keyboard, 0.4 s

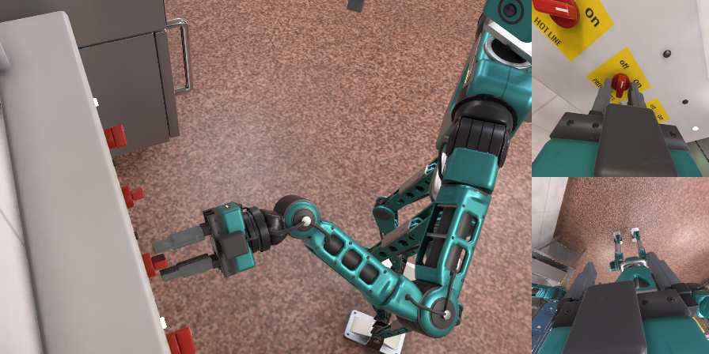R 217 609 884, 0 100 0, 39 0 92, 94. L -111 703 350, -93 0 -38, -27 -70 66, 32. Camera 1922, 4 81 58, 100 -5 0

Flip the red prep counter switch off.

L> d45 w19 z54
